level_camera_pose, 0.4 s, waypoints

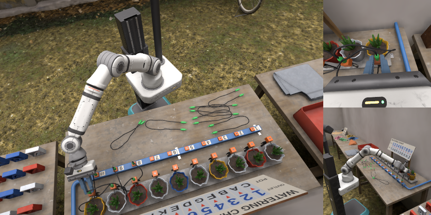R -356 819 88, 21 66 -72, -96 0 -28, 16. Base. Camera 969, -4 85 52, 100 5 0
R411705272521566428404500472016 B500500500

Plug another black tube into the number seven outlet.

R411705272521566428404500472024
